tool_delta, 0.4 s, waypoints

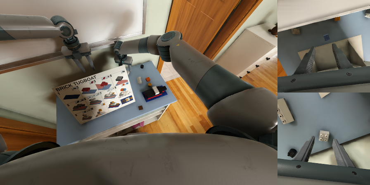R -107 671 606, 5 98 20, -98 0 21, 56. L -330 497 454, 0 100 0, 96 0 29, 52. Base. Head -5 61. Camera 724, 0 87 49, 100 0 0

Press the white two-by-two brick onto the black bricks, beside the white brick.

R507500532 L500500500
